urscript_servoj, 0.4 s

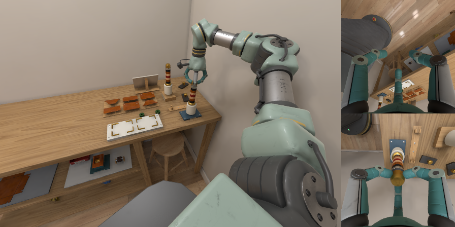R joints 123 64 -119 74 -115 115 -163, 487 -532 215, 0 0 -100, 66 -75 0, 24, tips 0 -21 132, 17 10 131, -17 10 132. L joints 113 63 -67 135 -108 144 85, 278 281 302, 0 0 -100, 50 87 0, 55, tips 0 36 146, 31 -18 146, -31 -17 146. Torso joints 365. Base. Head -39 42. Camera 91 -54 556, 58 -47 -67, -63 -78 0
servoj([2.1414, 1.1156, -2.0833, 1.2836, -2.0131, 2.0105, -2.8469]) # right
rq_move(211) # right
set_thumb([0.000, -0.021, 0.132]) # right
set_index([0.017, 0.010, 0.131]) # right
set_middle([-0.017, 0.010, 0.132]) # right
servoj([1.9638, 1.0922, -1.1763, 2.3480, -1.8766, 2.5113, 1.4809]) # left
rq_move(156) # left
set_thumb([0.000, 0.036, 0.146]) # left
set_index([0.031, -0.018, 0.146]) # left
set_middle([-0.031, -0.017, 0.146]) # left
set_torso([0.365])
set_base([0.000, 0.000, 0.0000])
set_head([-0.6759, 0.7292])

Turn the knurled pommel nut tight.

servoj([2.1134, 1.1203, -2.0368, 1.2779, -2.0481, 2.0396, -2.3836]) # right
rq_move(237) # right
set_thumb([0.000, -0.014, 0.128]) # right
set_index([0.009, 0.006, 0.127]) # right
set_middle([-0.008, 0.004, 0.126]) # right
set_base([0.000, 0.000, 0.0002])
